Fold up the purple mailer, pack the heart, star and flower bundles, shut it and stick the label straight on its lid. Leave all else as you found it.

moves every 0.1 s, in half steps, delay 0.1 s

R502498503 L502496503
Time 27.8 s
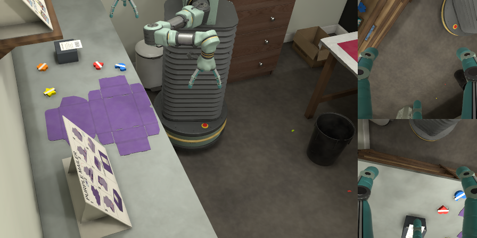C545 R438800753500600500507500400142t500418647i571541647m429541647e448750823 L546811624500600500494500600142t500582647i571459647m429459647e485766651

R502492503 L501492502
R502478503e499484496 L501478502e497484502
R502458503e499464496 L501458502e497466502
R501440502e499446496 L502440503e497448502
R504434502e499440496 L502434503e497442502
R504440502e499444496 L504440502e497444502
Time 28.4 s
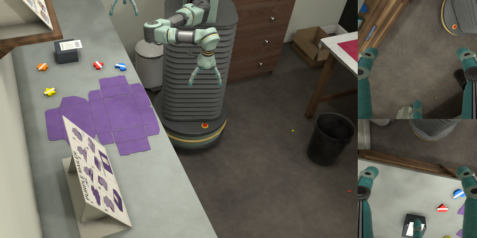C545 R438795753500600500507500400142t500418647i571541647m429541647e448743823 L546805624500600500494500600142t500582647i571459647m429459647e485759651

R504454502e499458496 L504454502e497460502
hold
R501488502
hold
hold
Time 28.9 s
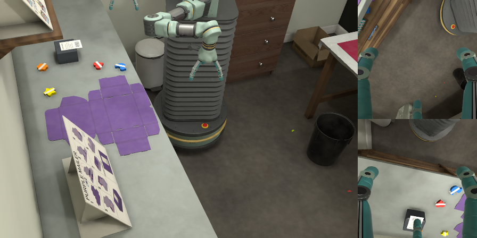C545 R438788753500600500507500400142t500418647i571541647m429541647e448737823 L547799624500600500494500600142t500582647i571459647m429459647e485754651

hold
hold
B500501500
B500505502
L501496502 B500511504
B501518506
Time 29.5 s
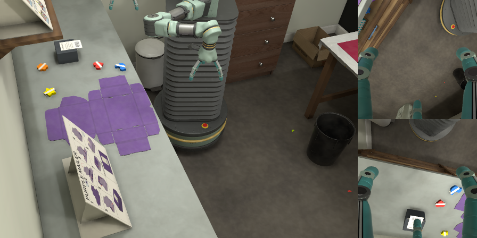C545 R438788753500600500507500400142t500418647i571541647m429541647e448737822 L547799624500600500493500600142t500582647i571459647m429459647e485754650

B501524508
B501531511
B501536513
B501542514
B501546516
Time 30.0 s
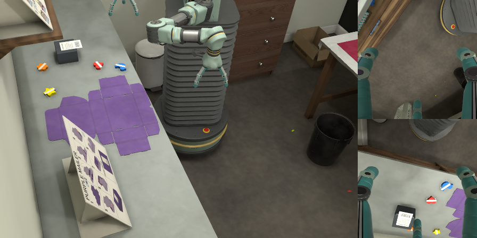C545 R439788735500600500510500400142t500418647i571541647m429541647e447737805 L552799610500600500490500600142t500582647i571459647m429459647e490754635

B501551517
B501554519
B500558520
B500561521
B501563521
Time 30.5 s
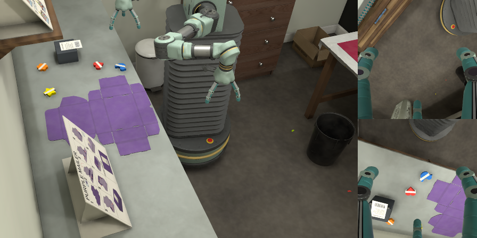C545 R444788702500600500516500401142t500418647i571541647m429541647e448737772 L564799584500600500484500599142t500582647i571459647m429459647e500754605

B501564522
B501565523
B501565522
B501564522
B501563522
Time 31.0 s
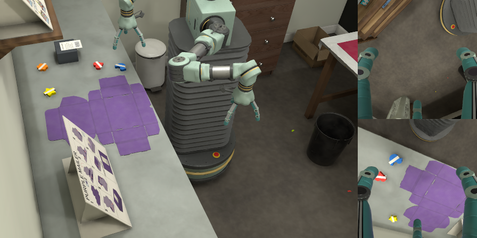C545 R453788661500600500524500403142t500418647i571541647m429541647e450737731 L582799553500600500476500597142t500582647i571459647m429459647e516754569

B501561521
B501558520
B501555519
B501551518
B501547516
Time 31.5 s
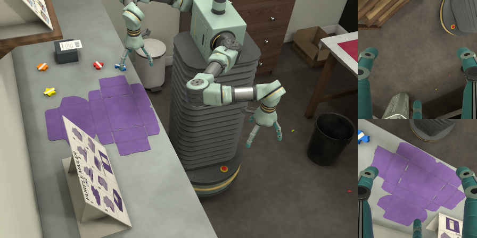C545 R463788623500600500531500405142t500418647i571541647m429541647e456737694 L600799525500600500469500595142t500582647i571459647m429459647e534754537

B501542515
B501537513
B501531511
B500525508
B500519506
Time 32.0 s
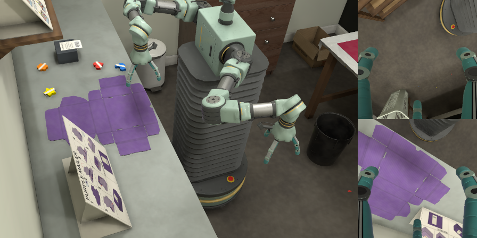C545 R472788598500600500536500407142t500418647i571541647m429541647e461737669 L614799507500600500464500593142t500582647i571459647m429459647e547753515

B500513504
hold
hold
hold
hold
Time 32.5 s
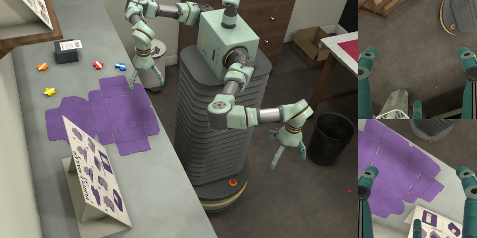C545 R475788592500600500537500407142t500418647i571541647m429541647e463737662 L618799502500600500463500593142t500582647i571459647m429459647e551753510

hold
hold
R503498500
R498498504498502501500
R491502504497506502500
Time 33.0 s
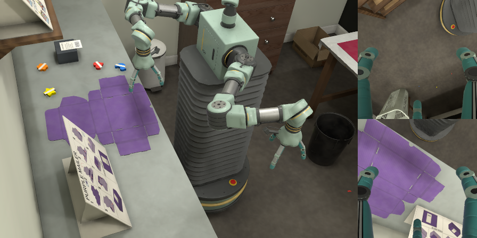C545 R475788592500600500537500407142t500418647i571541647m429541647e463737661 L618799502500600500463500593142t500582647i571459647m429459647e551754510

R484506502492512503500
R474512499489518505500e492508513
R465516496484526509500e490508520
R456520495481532511500e487510527
R445522493475536513500e485512531
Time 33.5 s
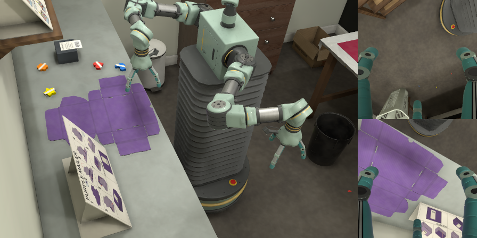C545 R471790591497600496529497404142t500418647i571541647m429541647e462738664 L618799503500600500463500593142t500582647i571459647m429459647e551754510

R437524491471540514500e483516537
R427524491465542516500e480518544 L501496504
R423524489459542515500e479520550
R419520490455542516500e480520554
R417518488449540515500e479526560
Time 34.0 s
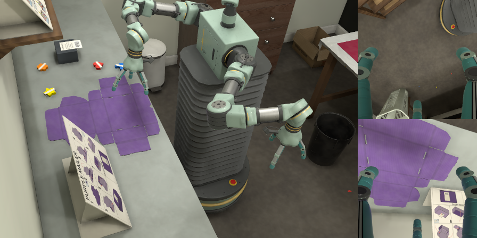C545 R457795588484596477503477403142t500418647i571541647m429541647e458741673 L618799503500600500463500593142t500582647i571459647m429459647e551754510

R419512490446536514500e480528564
R423508492442530512500e481530566
R432504495441524511500e483528572
R444500498440516509500e485530575
R458494501439508507500e488530575
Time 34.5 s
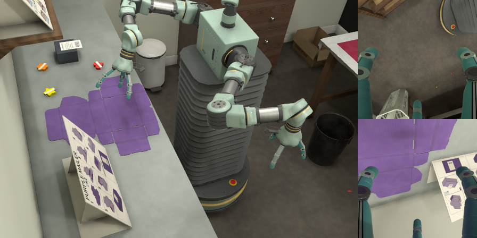C545 R443797585469583454486448416142t500418647i571541647m429541647e455744683 L618799503500600500463500593142t500582647i571459647m429459647e551754510

R475492506441500504500e491530576
R493492510443494500500e494530576
R511492515446486497500e496528577
R528496522451480494500e499530570
R544498527456474490500e501530573
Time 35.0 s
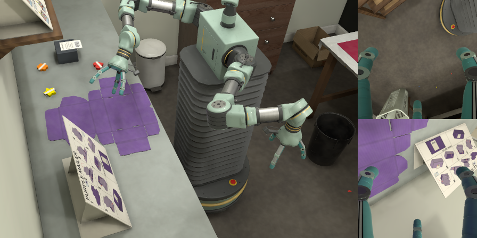C545 R438796585467559427486420441142t500418647i571541647m429541647e454749698 L618799503500600500463500593142t500582647i571459647m429459647e551754510

R558500532462470488500e503528569
R567506538468468486500e505526565
R575508542473468487500e507522561
R577512545479468485500e508520556
R577514545484468485500e509518546
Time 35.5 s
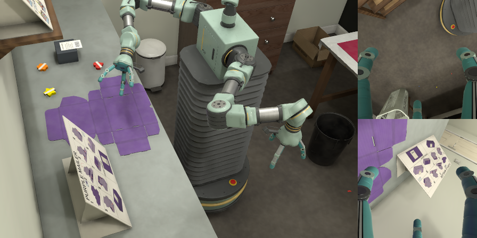C545 R448796590485540410489409461142t500418647i571541647m429541647e454754712 L618799503500600500463500593142t500582647i571459647m429459647e551754510

R575512545488468487500
R569512544491472487500
R561512540495476489500
R549510534496480491500
R537508527497484492500
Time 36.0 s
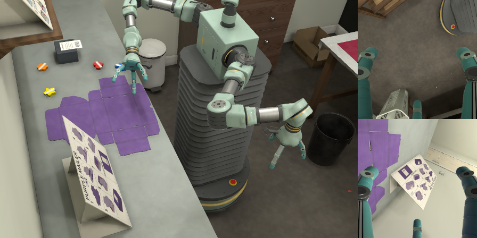C545 R462799597506533406487407466142t500418647i571541647m429541647e456758720 L618799503500600500463500593142t500582647i571459647m429459647e551754510

R526504518
hold
hold
hold
hold
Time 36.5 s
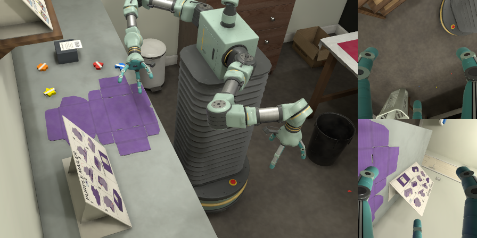C545 R467800601514532406486407467142t500418647i571541647m429541647e457759723 L618799503500600500463500593142t500582647i571459647m429459647e551754510

hold
hold
R501496504
R502494506
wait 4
R502498503500498500500
R507494503498496501500
R514490502497492502500
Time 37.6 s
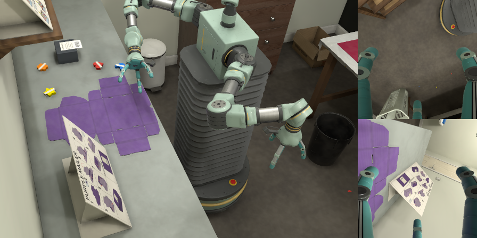C545 R467799601514532406486407467142t500418647i571541647m429541647e457758723 L618799503500600500463500593142t500582647i571459647m429459647e551754510

R524484502495488504500
R532478504494482505500
R542476507492478506500e500500500
R550472511491472509500e501504504
R559472514490468510500e501506504
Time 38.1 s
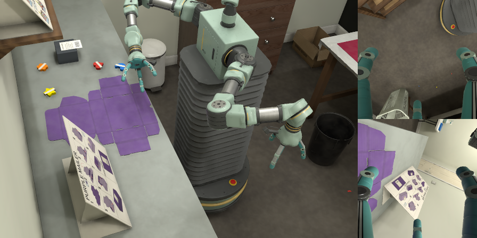C545 R472796601522529407492405469142t500418647i571541647m429541647e457757723 L618799503500600500463500593142t500582647i571459647m429459647e551754510

R567474521492462513500e501504504
R572480527493458515500
R575486535496454518500e500500500
R576494544498450521500e500500500
R575504552503448525500e500502500
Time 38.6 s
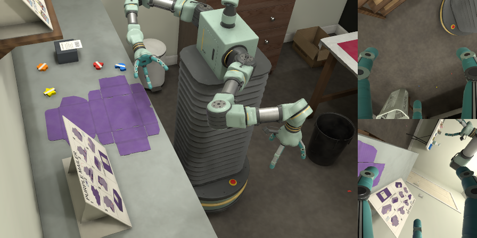C545 R485792605542528414508404473142t500418647i571541647m429541647e457757724 L618799503500600500463500593142t500582647i571459647m429459647e551754510

R569518561508448529500e501504504
R559528568515450531500e501502502
R547540575520452535500e501502502
R530550579527454540500e501498504
R513558582530458545500e501500504
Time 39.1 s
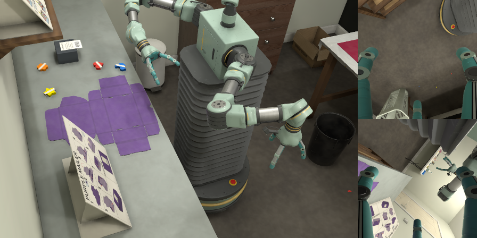C545 R498797617561543434535410474142t500418647i571541647m429541647e458757726 L618799503500600500463500593142t500582647i571459647m429459647e551754510

R494562584532464548500e502500506
R474564580536472550500e501500504
R456562579539480553500e501498502
R441556575538486556500e501496502
R427550570538494556500e501498504
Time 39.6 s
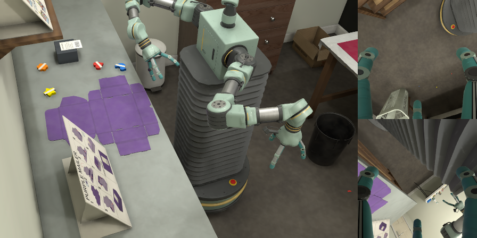C545 R496809632556570457563430468142t500418647i571541647m429541647e458757727 L618799503500600500463500593142t500582647i571459647m429459647e551754510

R417540566537500557500e501500504
R410530560534508557500e501500502
R408520554533514555500e500498503
R408510550528518552500e501496502
R410500543524520550500e500498500
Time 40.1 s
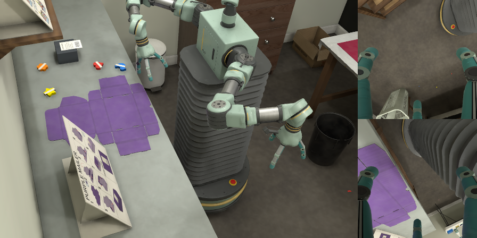C545 R480818644527594477582465455142t500418647i571541647m429541647e459757728 L618799503500600500463500593142t500582647i571459647m429459647e551754510

R417492538519522546500e501496502
R424488535516522543500e500500500
R434484531513522538500
R443484527511520532500e499500496
R452484522507518527500e500500500
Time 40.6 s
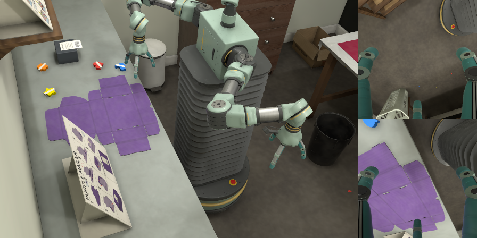C545 R463817652496599488581496441142t500418647i571541647m429541647e459757729 L618799503500600500463500593142t500582647i571459647m429459647e551754510

R461486518505514521500e499504496
R473488514503512515500e500500500
R483490510503508510500e499502498
hold
hold
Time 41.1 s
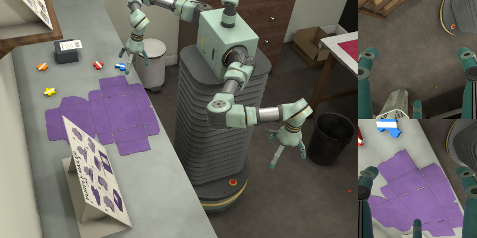C545 R456815655482598493574509434142t500418647i571541647m429541647e459757729 L618799503500600500463500593142t500582647i571459647m429459647e551754510

hold
hold
hold
L498496504502500499500
L491490509504502495500
L481482519507504490500e459498518
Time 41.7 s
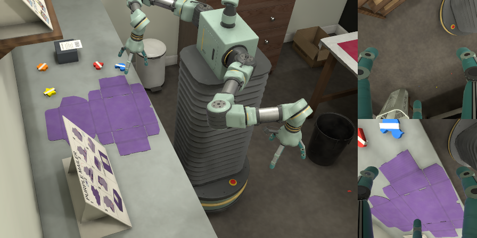C545 R455815655480598494573511433142t500418647i571541647m429541647e459757729 L618798503501600501463499593142t500582647i571459647m429459647e550754510

L470472530513506483500e437496529
L459464539515506477500e421492540
L449454549518508470500e401496555
L445444560519510464500e387494570
L441434568521510460500e378496584
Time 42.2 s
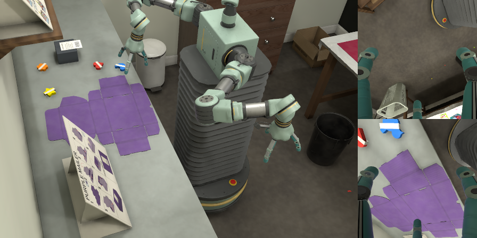C545 R455815655480598494573511433142t500418647i571541647m429541647e459757729 L610792510516598510467496594142t500582647i571459647m429459647e536753517

L441426575520512456500e372494600
L443420581518512453500e375494613
L445418584514512451500e379498625
L451416585511512450500e388502631
L457418583506514451500e397508637
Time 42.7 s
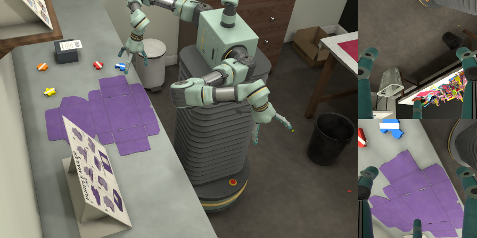C545 R455815655480598494573511433142t500418647i571541647m429541647e459757729 L601779523543589517473495596142t500582647i571459647m429459647e517751533

L463422579504514455500e411504636
L469430572502512459500e429508626
L477440564501512464500e441508617
L482450553499510471500e457508598
L488462541498508477500e467510581
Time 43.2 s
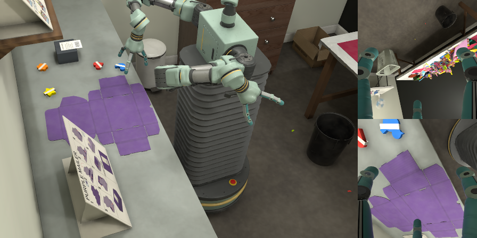C545 R455815656480598494573510433142t500418647i571541647m429541647e459757729 L595765537567573513480500598142t500582647i571459647m429459647e501752557

L493472527498506484500e478508558
L499484516e487504537
Le493506517
hold
hold
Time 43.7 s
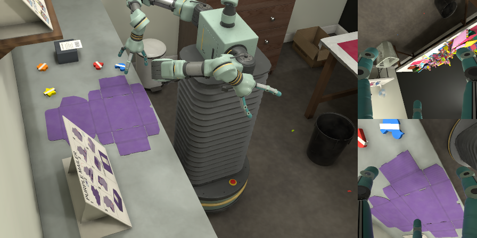C545 R455815656480598494573510433142t500418647i571541647m429541647e459757729 L593761541574567510484503599142t500582647i571459647m429459647e497752567

L503498500
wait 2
L504498502
L505496504500498500500
L509494506500494500500
L513490511500492503500
L515486514500488503500
L519484519499486506500
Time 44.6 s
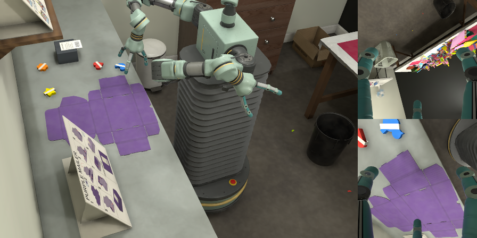C545 R455815656480598494573510433142t500418647i571541647m429541647e459757729 L594760543573567512481503598142t500582647i571459647m429459647e498751566

L522482524501482504500
L524480530499480506500
L527478534499476506500e519480461
L529476540500474507500e524476455
L530474545501470509500e530472449
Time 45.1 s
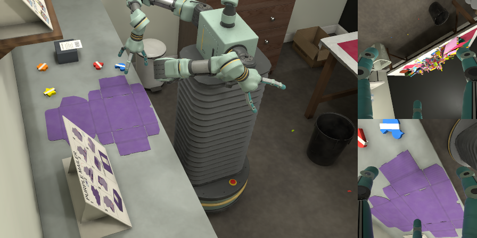C545 R455815656480598494573510433142t500418647i571541647m429541647e459757729 L597757547569569519471502596142t500582647i571459647m429459647e500746561

L529474550503466510500e534466448
L530472555503462510500e542460445
L530472562502458513500e545456443
L527472567502456513500e551458441
L523472572503454515500e559456438
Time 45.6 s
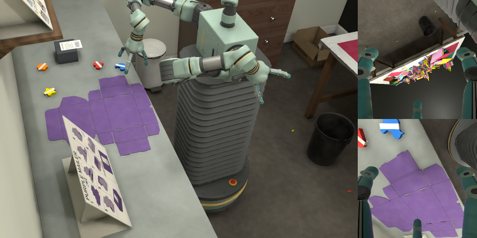C545 R455815656480598494573510433142t500418647i571541647m429541647e459757729 L602752557559573534451499587142t500582647i571459647m429459647e507739551

L520472575505450516500e563458434
L515472578507446517500e572456433
L510474582509444519500e581456434
L503474582510442520500e588458434
L497472581512438523500e598458434
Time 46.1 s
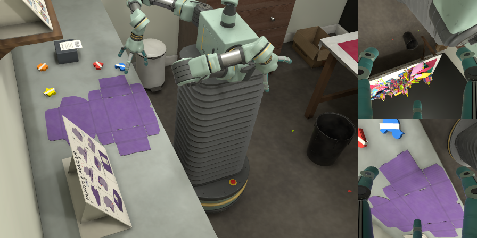C545 R455815655480598494573510433142t500418647i571541647m429541647e459757729 L605747573534577554424489564142t500582647i571459647m429459647e524728536

L489470580513436525500e607464432
L484468576516432525500e615468434
L475464570519430526500e622476436
L469462562523428528500e629482439
L464458553524426530500e636490443
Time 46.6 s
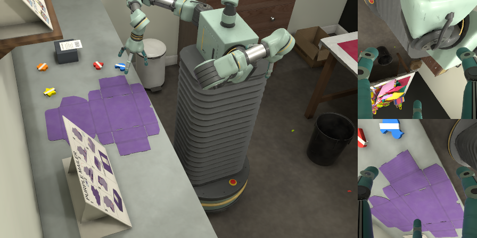C545 R455815655480598494573510433142t500418647i571541647m429541647e459757729 L601742587499575566408473529142t500582647i571459647m429459647e541721526

L462454543527424530500e642498447
L460448529531424532500e647508450
L459444515534422533500e650520455
L460440499537422535500e654532460
L465436483540422535500e655546464
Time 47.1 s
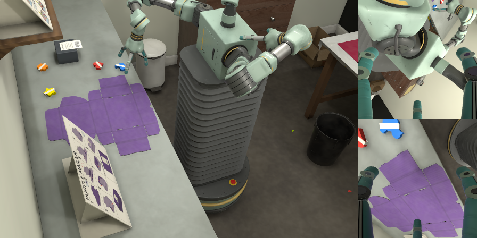C545 R455815655480598494573510433142t500418647i571541647m429541647e459757729 L592733594453559566413455478142t500582647i571459647m429459647e568720516

L473434466545422539500e654560470
L483434446548424542500e651576477
L494436428546424553500
L510438409537426567500
R501498502 L530444394523424580500e631616496
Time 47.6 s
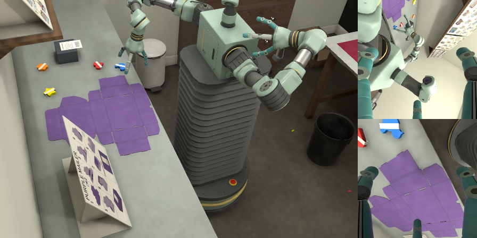C545 R455815655480598494573510433142t500418647i571541647m429541647e459757729 L585720587413525543450451428142t500582647i571459647m429459647e597730511

L543454382507424581500e614632501
L536470390490432561500e591626506
L514486413478450528500e564604506
L486498441473468497500e542572507
L469504464471484477500e529546509
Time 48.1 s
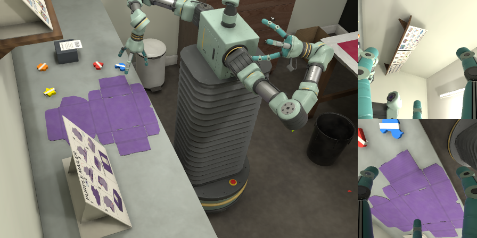C545 R455815655480598494573511433142t500418647i571541647m429541647e459757729 L590711565402481501509446416142t500582647i571459647m429459647e618753510

L460506475470494470500e526532508
L460508482471500467500e523526511
Re502500499 L459508485471502467500e527518513
L461508487471504467500e529514516
L459508488471504467500
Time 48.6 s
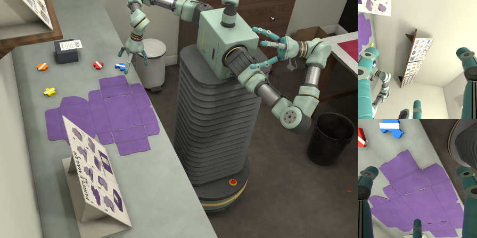C545 R455815655480598494573510433142t500418647i571541647m429541647e459757729 L582714558400501497501428430142t500582647i571459647m429459647e625761512

L459508491469506468500
L460508492469508468500
L459508495469512468500e529486519
L459508495469514468500e526478518
L458508496470514470500e523472518
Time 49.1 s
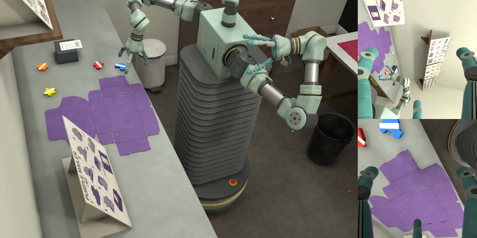C545 R455815655480598494573511433142t500418647i571541647m429541647e459757729 L575716556402520499484418444142t500582647i571459647m429459647e631760516

L456508497470516470500e524466520
L454506499472518471500e521462519
L454508501473520470500e516458515
L452508502474520472500e511452515
L451510504474522472500
